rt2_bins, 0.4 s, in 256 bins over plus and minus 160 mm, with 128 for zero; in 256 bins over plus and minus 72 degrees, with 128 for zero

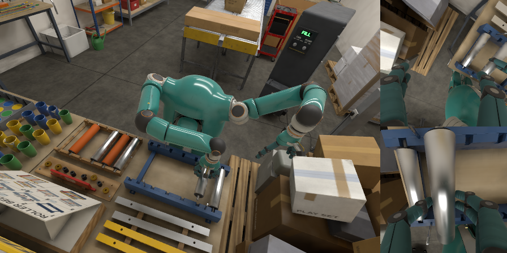R 344 169 143, 0 -2 -100, 1 -100 2, 39, tips 0 -28 145, 12 28 146, -12 28 146. L 253 419 337, 0 0 -100, 45 -89 0, 126, tips 0 75 145, 12 -74 147, -12 -74 147. Base. Camera 789 137 930, -67 -12 -73, -31 94 12

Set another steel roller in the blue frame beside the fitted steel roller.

0 127 135 97 128 128 128 205 128 128 128 128 128 128 128 128 128 128 128 128 128 128 128 0 128 128 128 128 128 128 128 128 128 128 128 128
